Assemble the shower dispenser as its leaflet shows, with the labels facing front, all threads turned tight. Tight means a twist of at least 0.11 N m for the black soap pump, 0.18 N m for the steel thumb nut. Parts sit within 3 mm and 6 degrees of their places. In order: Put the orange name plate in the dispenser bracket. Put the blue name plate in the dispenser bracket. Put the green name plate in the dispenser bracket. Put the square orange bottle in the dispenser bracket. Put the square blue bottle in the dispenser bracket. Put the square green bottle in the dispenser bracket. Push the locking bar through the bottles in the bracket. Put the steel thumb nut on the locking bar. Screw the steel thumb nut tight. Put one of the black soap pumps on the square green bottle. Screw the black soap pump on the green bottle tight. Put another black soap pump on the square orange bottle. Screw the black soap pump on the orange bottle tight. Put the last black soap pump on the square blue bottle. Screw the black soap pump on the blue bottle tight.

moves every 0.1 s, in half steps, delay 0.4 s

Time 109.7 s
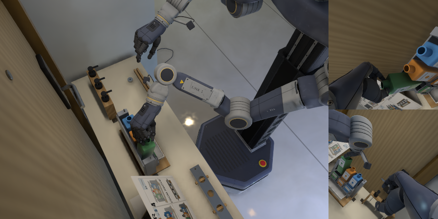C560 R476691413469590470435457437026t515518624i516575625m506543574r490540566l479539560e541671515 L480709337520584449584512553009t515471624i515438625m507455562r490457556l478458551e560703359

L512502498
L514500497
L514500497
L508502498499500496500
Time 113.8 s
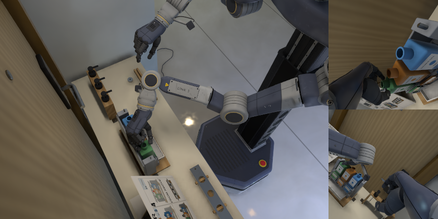C560 R476691413469590470435457437026t515518624i516575625m506543574r490540566l479539560e541671515 L476722338533578446583503556020t515477624i515430625m506455564r490459557l478459552e556698362

Lm500500501r500500502
Lr500500502
Ll500500501
L504484497r500500501
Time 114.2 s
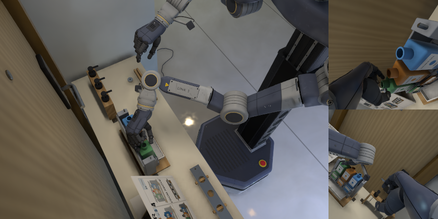C560 R476691413469590470435457437026t515518624i516575625m506543574r490540566l479539560e541671515 L476722338533578446583503556023t515480624i515427625m507456573r490460563l479461558e556698362

L507466495
L522468479502502502500
L544486457505502503500t500502500i500498500
L564508440507502505500t500510500i500490500e550560474
L575522434509504504500e562566475
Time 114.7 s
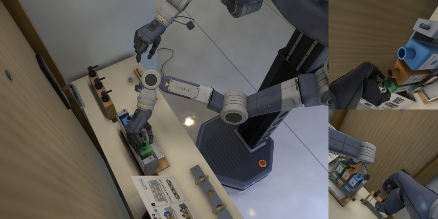C560 R476691413469590470435457437026t515518624i516575625m506543574r490540566l479539560e541671515 L476721338533578446583503556023t515480624i515427625m507457574r490460566l479461559e556697362

L581530437509504504500
L583536445509504504500
L584540451509504504500
L585544455509504504500
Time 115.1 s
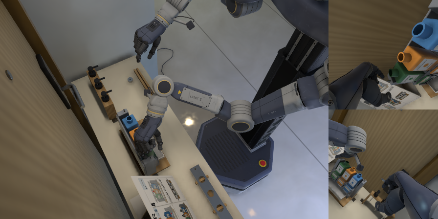C560 R476691413469590470435457437026t515518624i516575625m506543574r490540566l479539560e541671515 L486719328530581449584503554032t515485624i515421625m507456574r490460566l479461560e562705357

L585548457509502504500
L586552461511502504500
L583552467511504504500
L580552472509504504500
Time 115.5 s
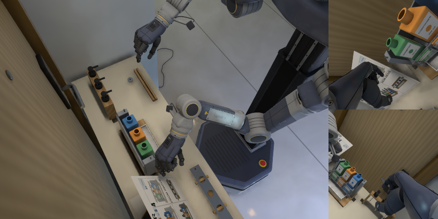C560 R476691413469590470435457437026t515518624i516575625m506543574r490540566l479539560e541671515 L504727316525585454586502551038t515490624i515417625m507456574r490460566l479461560e579719352

L573548475507502503500
L564546481504500501500
L555542487502500502500
L547536491
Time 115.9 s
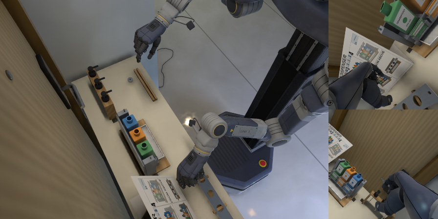C560 R476691413469590470435457437026t515518624i516575625m506543574r490540566l479539560e541671515 L521739308521589460587501549038t515490624i515417625m507456574r490460566l479461560e599727352

L537530493
L527526495
L518518496
hold
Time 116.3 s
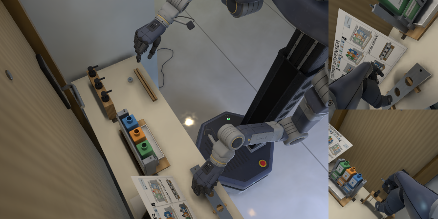C560 R476691413469590470435457437026t515518624i516575625m506543574r490540566l479539560e541671515 L533747305520591463588501548038t515490624i515417625m507456574r490460566l479461560e616729354

hold
hold
hold
L502512500
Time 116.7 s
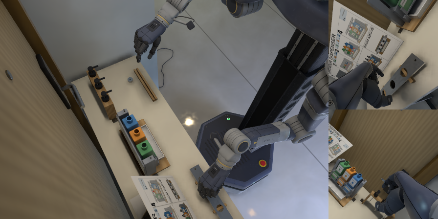C560 R476691413469590470435457437026t515518624i516575625m506543574r490540566l479539560e541671515 L539753304520591463588501548038t515490624i515417625m507456574r490460566l479461560e623729356

L500524500
L502528500
L502528502
L502524502
L502518500500500500500
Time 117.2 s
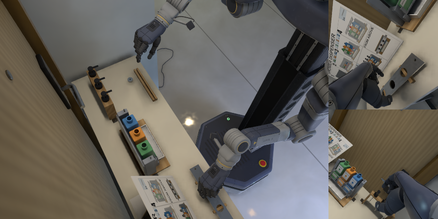C560 R476691413469590470435457437026t515518624i516575625m506543574r490540566l479539560e541671515 L539754304520591463588501548038t515490624i515417625m507456574r490460566l479461560e623729356

hold
L502502500
hold
Lt500491500i500508500
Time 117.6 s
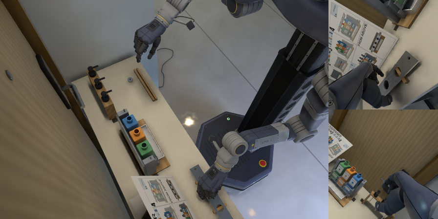C560 R476691413469590470435457437026t515518624i516575625m506543574r490540566l479539560e541671515 L539760304520591463588501548038t515490624i515417625m507456574r490460566l479461560e625729356

Lt500487500i500512500
Lt500488500i500512500
Lt500490500i500505500
Lt501499499i501504499
Lt501491498i501513497m500500498r500500498l500499498
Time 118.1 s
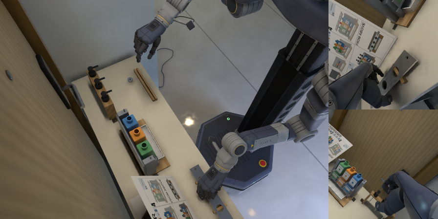C560 R476691413469590470435457437026t515518624i516575625m506543574r490540566l479539560e541671515 L539761304520591463588500548035t515488624i515419625m507456574r490460566l479461560e625729357

Lt502483496i503521495m500500497r500500497l501500497
Lt501480496i502520495m500500497r500500497l501500497
Lt502478495i503521495m500500497r500500497l501500497
Lt502477495m500500497r500500497
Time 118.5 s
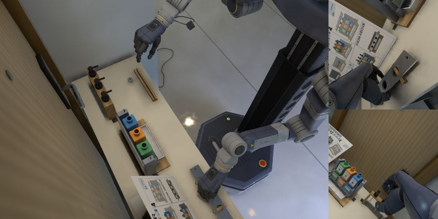C560 R476691413469590470435457437026t515518624i516575625m506543574r490540566l479539560e541671515 L539761304520591463588500548024t515480624i515427625m507456574r490460566l479461560e625729357

Lm500500497r500500497l500500498
Li502521494m500500497r500500497l500500498
hold
L500490500m500500497r500499497l500499498
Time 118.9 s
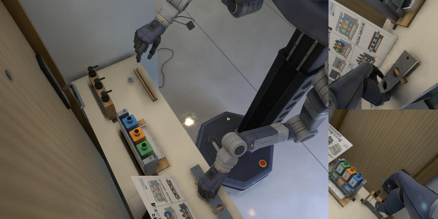C560 R476691413469590470435457437026t515518624i516575625m506543574r490540566l479539560e541671515 L539761304520591463587500548022t515480624i516429625m507456570r490460562l479461556e625729357

L498474502
L490456510
L476444523m500499498r499499499l500499499
L462434532
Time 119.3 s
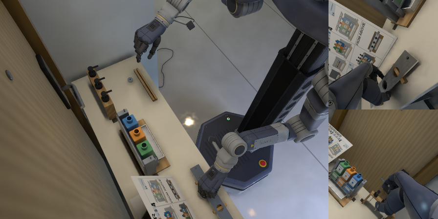C560 R476691413469590470435457437026t515518624i516575625m506543574r490540566l479539560e541671515 L539761304520591463588500548022t515480624i515429625m507456566r490460559l479461553e625729357

L451428540
L444424546r500498499l500499499
L438424549
L435426552
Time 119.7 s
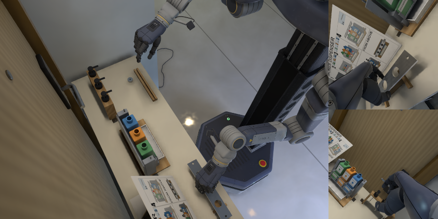C560 R476691413469590470435457437026t515518624i516575625m506543574r490540566l479539560e541671515 L535751307520591463588501548022t515480624i515429625m507456564r490459557l478459552e621729355

L431430552
L429436553
L425440554
L423444552
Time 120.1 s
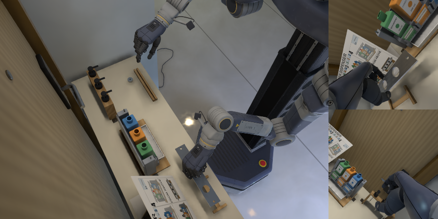C560 R476691413469590470435457437026t515518624i516575625m506543574r490540566l479539560e541671515 L522735318520591463587501548023t515480624i515429625m507455563r490457556l478458551e604728352

L419452553
L417460553
L417468553
L420480549
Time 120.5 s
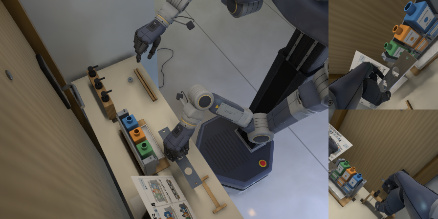C560 R476691413469590470435457437026t515518624i516575625m506543574r490540566l479539560e541671515 L505722330520591463587500549023t515480624i515429625m507455563r490457556l478458550e583721353

L425490541
L433500534
L444508527500500502500
L457514521
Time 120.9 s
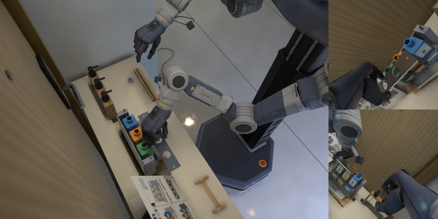C560 R476691413469590470435457437026t515518624i516575625m506543574r490540566l479539560e541671515 L486714341521590463587500549023t515480624i515429625m507455563r490457556l478458550e566709358

L468516514
L481514508
L494506501
hold
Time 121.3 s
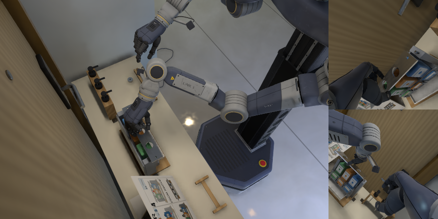C560 R476691413469590470435457437026t515518624i516575625m506543574r490540566l479539560e541671515 L472715349521590463587500549023t515480624i515429625m507455563r490457556l478458550e556697362

hold
hold
L504500501
L504502501
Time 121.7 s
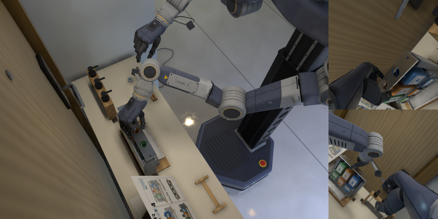C560 R476691413469590470435457437026t515518624i516575625m506543574r490540566l479539560e541671515 L468717350521590463587500549023t515480624i515429625m507455563r490457556l478458550e554693364

L504502501
L504502501500498500500
L504502501
L504504499
